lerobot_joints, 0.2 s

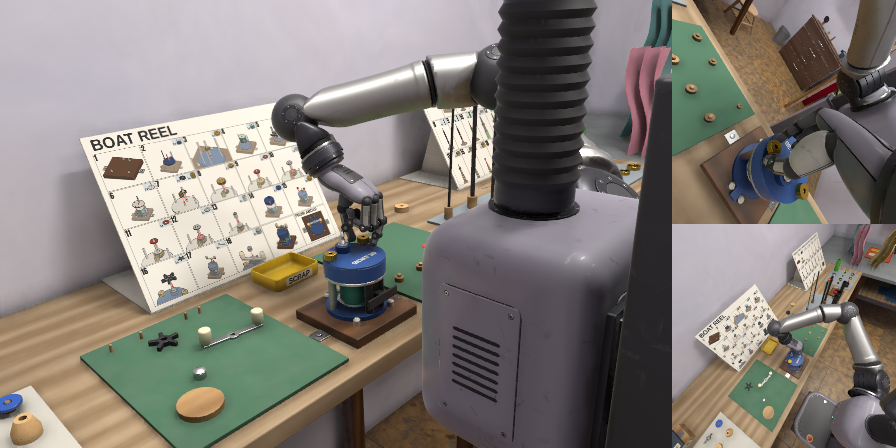R joints 127 38 54 94 -43 -110 -148, 400 -162 109, -1 0 -100, -97 -25 1, 13, tips 13 21 104, 13 57 105, 6 36 59, -9 34 54. Torso joints 597. Base. Camera -158 409 429, 69 -64 -35, -69 -72 -5
{"j1.pos": 127.0, "j2.pos": 37.6, "j3.pos": 54.3, "j4.pos": 94.5, "j5.pos": -42.7, "j6.pos": -110.3, "j7.pos": -148.2, "grip.pos": 16, "thumb_x.pos": 13.1, "thumb_y.pos": 21.3, "thumb_z.pos": 104.3, "index_x.pos": 13.0, "index_y.pos": 57.2, "index_z.pos": 105.4, "middle_x.pos": 5.7, "middle_y.pos": 36.1, "middle_z.pos": 58.8, "ring_x.pos": -8.6, "ring_y.pos": 34.1, "ring_z.pos": 53.5, "t1.pos": 597.0, "forward.pos": 0.0, "left.pos": 0.0, "turn_left.pos": 0.0}

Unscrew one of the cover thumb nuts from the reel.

{"j1.pos": 129.4, "j2.pos": 42.7, "j3.pos": 49.7, "j4.pos": 92.7, "j5.pos": -32.0, "j6.pos": -101.1, "j7.pos": -125.8, "grip.pos": 16, "thumb_x.pos": 12.6, "thumb_y.pos": 21.4, "thumb_z.pos": 104.3, "index_x.pos": 13.0, "index_y.pos": 56.4, "index_z.pos": 105.4, "middle_x.pos": 5.7, "middle_y.pos": 36.2, "middle_z.pos": 60.0, "ring_x.pos": -8.7, "ring_y.pos": 34.2, "ring_z.pos": 54.3, "t1.pos": 597.0, "forward.pos": 0.0, "left.pos": -0.1, "turn_left.pos": 0.0}
